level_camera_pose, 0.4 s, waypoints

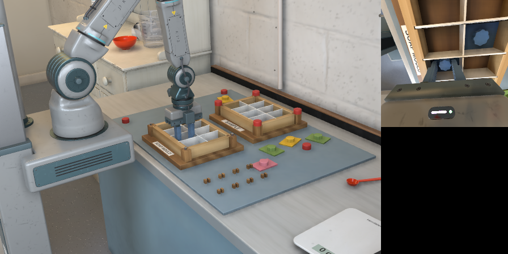R -55 699 1518, 0 100 0, 86 0 51, 34. Base. Camera 742, -2 39 92, 100 5 0
R486675629500600500586500551034 B500500500

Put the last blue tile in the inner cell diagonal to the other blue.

R486673629500600500586500551041
